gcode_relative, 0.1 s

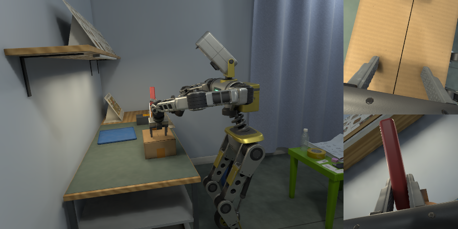R 495 -257 287, 89 -18 41, -1 -93 -38, 22. L 487 -3 119, 0 -43 -90, -100 -1 0, 76. Base. Camera 598 1318 556, -14 -96 -23, -98 16 -6

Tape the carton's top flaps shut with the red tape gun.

T1 G91 G1 X0.4 Y7.8 Z4.0 A-2.1 B0.0 C0.0 S0.0
T2 G91 G1 X-0.5 Y8.4 Z20.4 A0.0 B0.0 C0.0 S76.2
